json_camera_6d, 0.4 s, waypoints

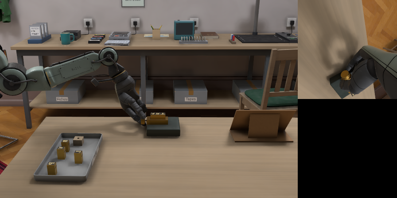R -25 73 1307, 60 68 -42, 2 51 86, 19, tips 20 29 149, 20 83 150, 8 52 89, -13 48 80. Base. Camera 550, -1 -94 -33
{"arm": {"position": [-0.025, 0.073, 1.307], "rotation": [-0.798, 0.529, -0.289, 0.024, 0.508, 0.861], "gripper": 0.019, "thumb": [0.020, 0.029, 0.149], "index": [0.020, 0.083, 0.150], "middle": [0.008, 0.052, 0.089], "ring": [-0.013, 0.048, 0.080]}, "base": [0.000, 0.000, 0.000]}

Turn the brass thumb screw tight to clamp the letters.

{"arm": {"position": [-0.025, 0.073, 1.307], "rotation": [-0.797, 0.530, -0.288, 0.024, 0.505, 0.863], "gripper": 0.012, "thumb": [0.020, 0.034, 0.149], "index": [0.021, 0.078, 0.150], "middle": [0.008, 0.052, 0.089], "ring": [-0.013, 0.049, 0.079]}, "base": [0.000, 0.000, 0.000]}
